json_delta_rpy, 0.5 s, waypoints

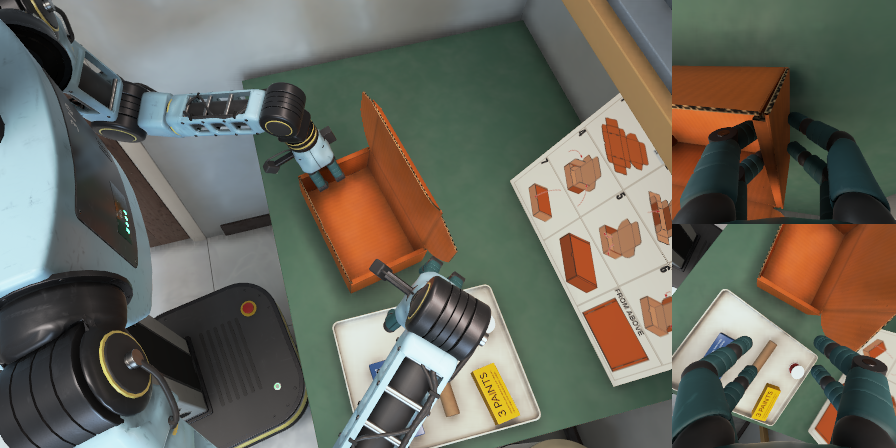R 438 -223 185, 15 33 -93, 85 44 29, 63, tips 19 -40 131, 19 39 131, -19 39 131, -19 -39 132. L 429 110 50, 28 -8 -96, 2 100 -8, 8, tips 19 11 131, 19 -13 131, -19 -13 131, -19 11 131. Base. Camera 266 -381 901, 14 41 -90, 91 -40 -4

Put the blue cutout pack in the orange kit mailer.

{"right": {"position": {"x": -37.3, "y": -60.1, "z": -40.0}, "rotation": {"roll": -10.3, "pitch": 6.0, "yaw": -19.4}, "grip": 0.63, "thumb": {"thumb_x": 0.0, "thumb_y": -2.7, "thumb_z": -0.2}, "index": {"index_x": 0.0, "index_y": 4.3, "index_z": -0.3}, "middle": {"middle_x": 0.0, "middle_y": 4.3, "middle_z": -0.3}, "ring": {"ring_x": 0.0, "ring_y": -4.4, "ring_z": -0.3}}, "left": {"position": {"x": -15.4, "y": 39.5, "z": 70.0}, "rotation": {"roll": -0.1, "pitch": 0.7, "yaw": -13.4}, "grip": 0.22, "thumb": {"thumb_x": 0.0, "thumb_y": 9.5, "thumb_z": 0.0}, "index": {"index_x": 0.0, "index_y": -7.2, "index_z": 0.0}, "middle": {"middle_x": 0.0, "middle_y": -6.9, "middle_z": 0.0}, "ring": {"ring_x": 0.0, "ring_y": 8.3, "ring_z": 0.9}}, "base": {"forward": -0.2, "left": -0.1, "turn_left": 0.0}}
